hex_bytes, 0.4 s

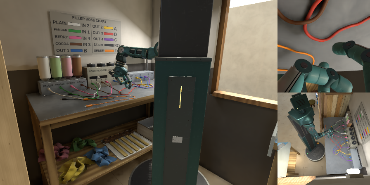R -87 243 1068, 30 94 16, 83 -34 44, 35, tips 0 29 106, 21 12 152, -20 12 153. Base. Camera 298, 0 25 97, 100 -1 0

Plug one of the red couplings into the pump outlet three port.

7F971D97B7FF8117CDC3B800800800800800800800800800800800800
